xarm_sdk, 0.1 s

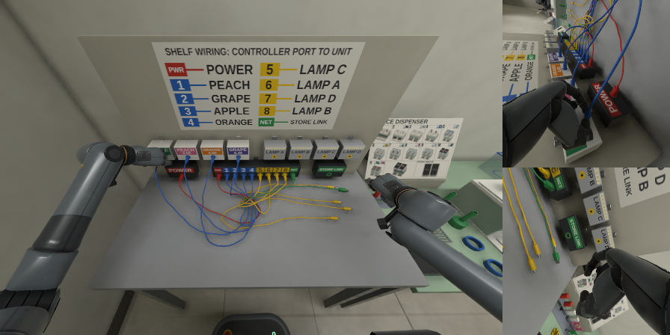R 475 -470 141, 26 -53 -81, 96 21 17, 16, tips 17 24 108, 26 69 109, 6 43 74, -13 40 66. L 651 351 165, 74 15 -65, -11 99 10, 0, tips 16 -34 108, 25 -56 109, 6 -45 63, -14 -43 56. Base. Camera 131 -2 621, 72 -2 -70, -3 -100 0
right.set_servo_cartesian([475.0, -469.6, 141.1, 167.9, 34.1, 95.5])
right.set_gripper_position(138)
right.move_thumb(17.1, 24.0, 107.7)
right.move_index(26.0, 68.9, 109.1)
right.move_middle(5.6, 43.4, 74.4)
right.move_ring(-13.1, 39.9, 66.1)
left.set_servo_cartesian([651.5, 351.1, 165.1, 171.3, 48.8, 180.0])
left.set_gripper_position(2)
left.move_thumb(16.2, -33.9, 107.7)
left.move_index(24.8, -56.4, 109.4)
left.move_middle(5.6, -44.9, 63.0)
left.move_ring(-13.6, -43.4, 56.1)
base.move(0.0, 0.0, 0.0)

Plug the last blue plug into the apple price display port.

right.set_servo_cartesian([475.7, -469.8, 140.6, 168.0, 34.1, 95.5])
right.move_thumb(17.0, 24.3, 107.7)
right.move_middle(5.6, 43.6, 74.1)
right.move_ring(-13.2, 39.9, 66.1)
left.set_servo_cartesian([657.1, 350.7, 164.9, 171.4, 51.6, 179.1])
left.move_thumb(20.5, -54.8, 96.8)
left.move_index(22.8, -36.4, 93.4)
left.move_middle(5.6, -45.6, 63.1)
left.move_ring(-13.6, -43.4, 56.2)
